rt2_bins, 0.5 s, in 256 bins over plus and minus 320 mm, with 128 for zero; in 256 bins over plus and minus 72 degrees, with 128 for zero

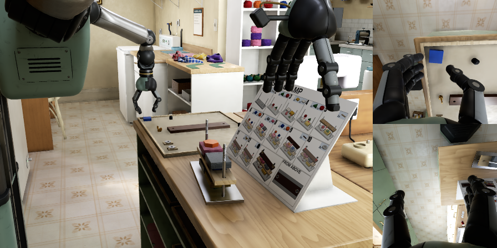R 455 -369 343, 0 0 -100, 0 100 0, 126, tips 0 -75 145, 23 74 147, 0 74 147, -23 74 147. L 400 683 63, -1 0 -100, 99 -11 -1, 47, tips 0 33 145, 23 -31 146, 0 -31 146, -23 -31 147. Base. Camera 96 -875 461, 29 91 -28, 95 -30 0

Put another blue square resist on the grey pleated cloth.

0 128 128 128 128 128 128 0 128 128 128 128 128 128 128 128 128 128 128 128 129 128 118 127 129 128 160 128 128 128 128 128 128 128 128 128 128 128 128 128 128 128
